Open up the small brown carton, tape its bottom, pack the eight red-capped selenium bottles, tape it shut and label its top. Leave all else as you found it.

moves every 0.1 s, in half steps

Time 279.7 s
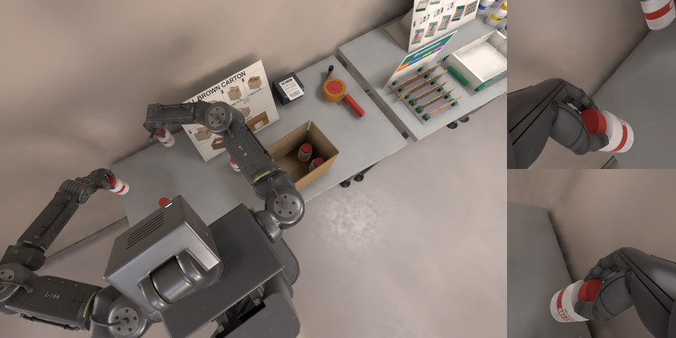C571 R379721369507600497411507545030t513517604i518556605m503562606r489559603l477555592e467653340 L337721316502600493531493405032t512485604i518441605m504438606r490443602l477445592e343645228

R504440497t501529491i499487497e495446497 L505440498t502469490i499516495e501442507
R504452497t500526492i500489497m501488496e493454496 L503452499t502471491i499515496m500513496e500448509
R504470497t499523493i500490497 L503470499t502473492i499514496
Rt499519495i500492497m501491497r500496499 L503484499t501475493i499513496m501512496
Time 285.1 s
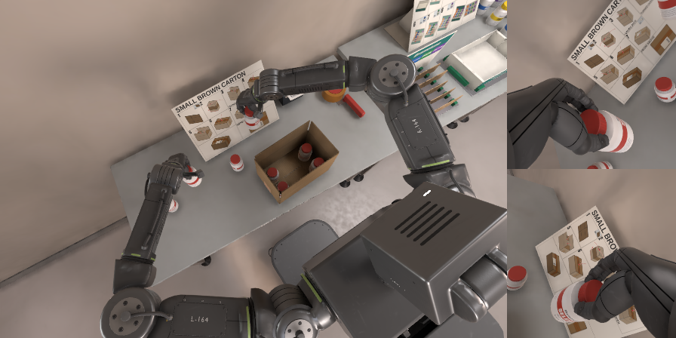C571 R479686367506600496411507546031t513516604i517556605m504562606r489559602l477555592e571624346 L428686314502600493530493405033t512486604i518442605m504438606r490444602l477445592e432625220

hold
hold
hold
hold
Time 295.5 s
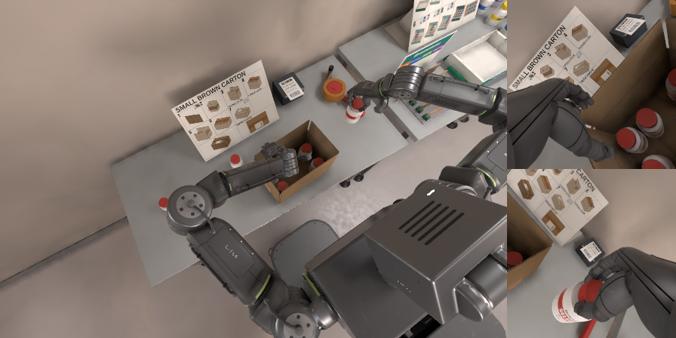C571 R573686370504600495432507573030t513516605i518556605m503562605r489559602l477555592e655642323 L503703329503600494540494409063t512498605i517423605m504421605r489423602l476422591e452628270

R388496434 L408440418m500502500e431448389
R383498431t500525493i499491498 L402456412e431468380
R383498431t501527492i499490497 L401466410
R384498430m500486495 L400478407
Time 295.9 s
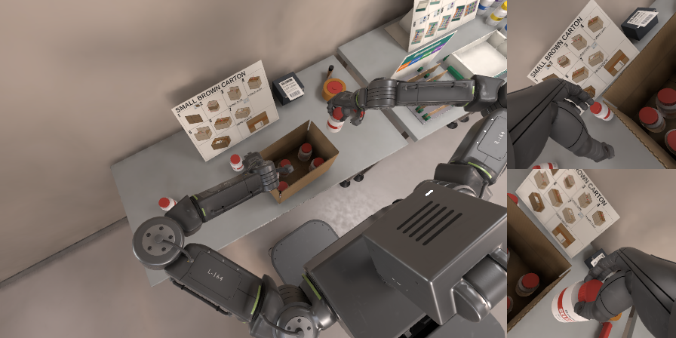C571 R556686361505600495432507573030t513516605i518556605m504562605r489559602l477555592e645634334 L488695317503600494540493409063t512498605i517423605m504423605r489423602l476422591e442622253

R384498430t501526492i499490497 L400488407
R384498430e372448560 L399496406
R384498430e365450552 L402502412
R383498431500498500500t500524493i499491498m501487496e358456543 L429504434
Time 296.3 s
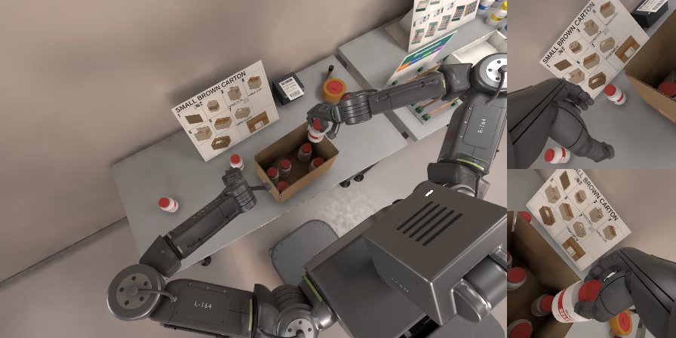C571 R538686351505600495432507573030t513516605i518556605m503562605r489559602l477555592e627626343 L473694304503600494540493409063t512498605i517423605m504423605r489423602l476422591e433624230

R388504434e363466534 L460504460
R418534453e390496526
R454572475t500522494i499491498e427524522 L497500494
R483602493t500521495i499492498m500488496r501498500e455550519
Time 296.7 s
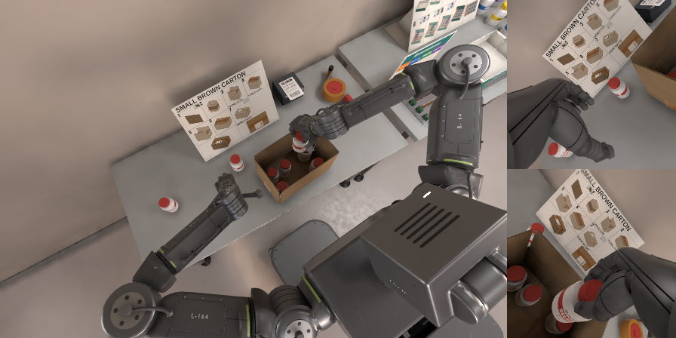C571 R523692343506600495431508572030t513516605i518556605m504562605r489559602l477555592e608623349 L467695299503600494540493409063t512498605i517423605m504423605r489423602l476422591e432626222

R497618501501500503500t500520495e470564518
R503622504t500519495i499493498e472570514
R503626504e477576513
R503630504e476580510
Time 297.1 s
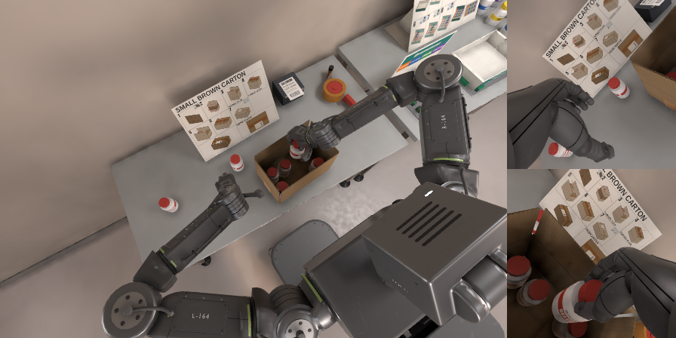C571 R522710344505600495431507572031t513516604i517556605m503562605r490559602l477555592e603632351 L467695299503600493540493409063t512498605i517423605m504423605r489423602l476422591e432626222

R505634503t500521495i500492498e474584506 Le501500503
R504638500t500523494m501488496r500497499e473584504
R507634499i500491498e473584499
R505606498
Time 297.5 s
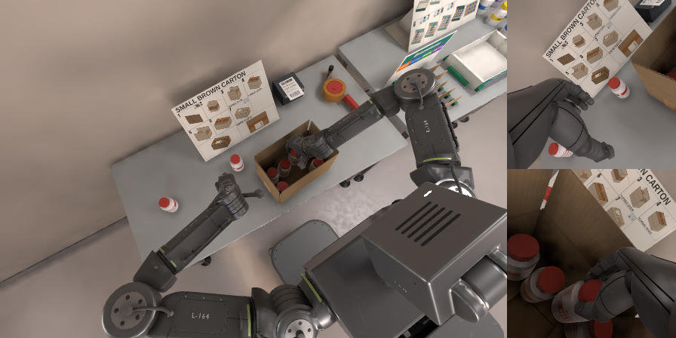C571 R522731344505600495431507572030t513516605i518556605m504562605r489559602l477555592e599645352 L467694299503600493540493409063t512498605i517423605m504423605r489423602l476422591e432626222

R507572499
R504544500
R504530500t501522495i499492498r500498500
R504518500
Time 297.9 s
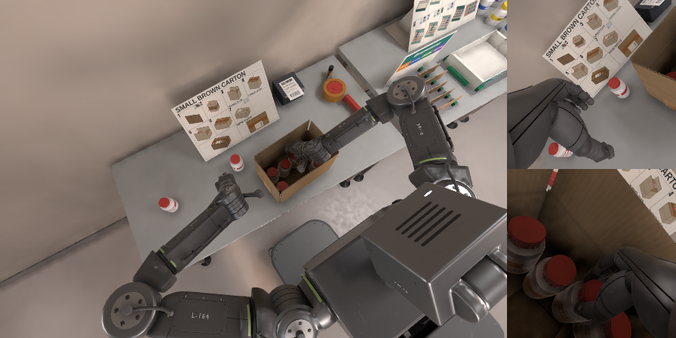C571 R522738344505600495431507572030t513516605i518556606m504562605r489559602l477555592e597651351 L467695299503600493540493409063t512498605i517423605m504423605r489423602l476422591e432626222

hold
Rt500520495i499493498
Rt500519495
Ri499494498m500489496
R501498498
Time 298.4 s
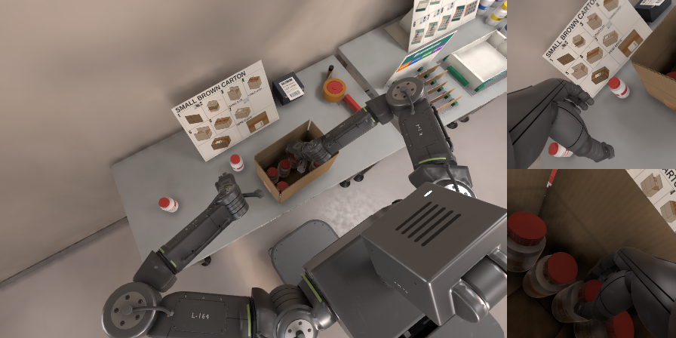C571 R523739344505600495431507572031t513516605i518556605m504562605r489559602l477555592e597653351 L467695299503600493540493409063t512498605i517423605m504423605r489423602l476422591e432626222

Rt501521495i499493498r501497499
Rt501524494i499491498m501488496
R503500499t501525493i499490497m501487495 L503498499
R504500500
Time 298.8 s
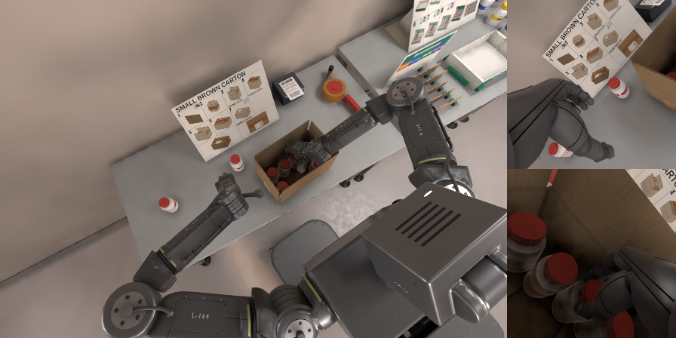C571 R523739344505600495431507572030t513516605i517556605m503562605r490559602l477555592e597653351 L467695299503600493540493409063t512498605i517423605m504423605r489423602l476422591e432626222

hold
Rt500524493i500491497m501488496
L503500499
hold
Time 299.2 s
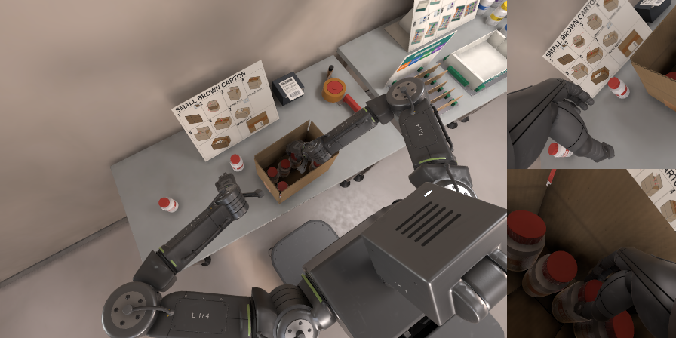C571 R523740344505600495431507572030t513516605i518556605m504562605r490559602l477555592e597653351 L467694299503600493540493409063t512498605i517423605m504423605r489423602l476422591e432625222

hold
hold
Rt500513498i499495499m500493498r500499500
Rt500500501i499500500m500499500r500499500
Rt500499500i500501500m500501500r500501500l500501500
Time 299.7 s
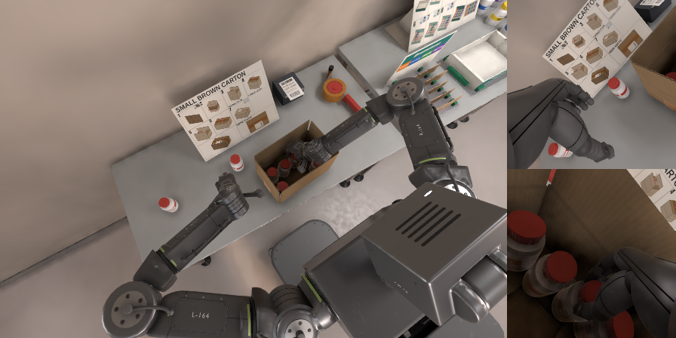C571 R523740344505600495431507572033t513514605i517556605m503562605r490559602l477555592e597653351 L467695299503600493540493409063t512498605i517423605m504423605r489423602l476422591e432626223

Rt500499500i500502500m500502500r500502500l500502500
Rt500499499i501502500m500503500r500503500l500503500
Rt500498499i500503500m500503500r500503500l500504500
Rt500494499i500511500m500508500r500509500l500513500
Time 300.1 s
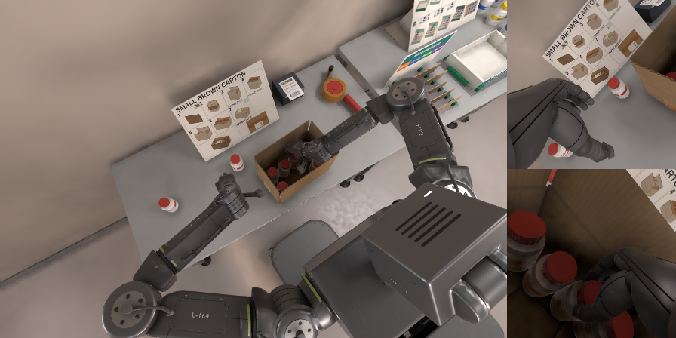C571 R523739344505600495431507572038t513512604i518560605m503566605r490562602l477559592e597653351 L467695299503600493540493409063t512498605i517423605m504423605r489423602l476422591e432626223

Ri500511500m500506500r500509500l500514500
Rt500497500m500503500
hold
hold
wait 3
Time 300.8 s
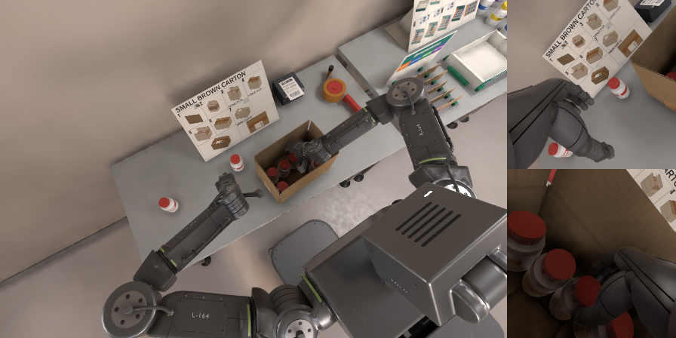C571 R523739344505600495431507572049t513508604i518570605m503570605r490570602l477572592e597653351 L467695299503600493540493409063t512498605i517423605m504423605r489423602l476422591e432626223

R501470498
R501440498e507460504
R502408496e518440505
R503392495e520430504
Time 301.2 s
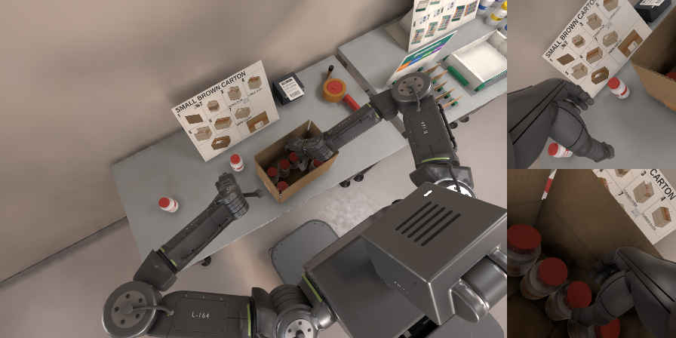C571 R523731344504600495431506572049t513508604i518570605m503570605r490570602l477572592e599648352 L467695299503600493540493409063t512498605i517423605m504423605r489423602l476422591e432626223

R502384492e522426501
R502380492e520426497
R502380492e525426496
R502384492e524430493
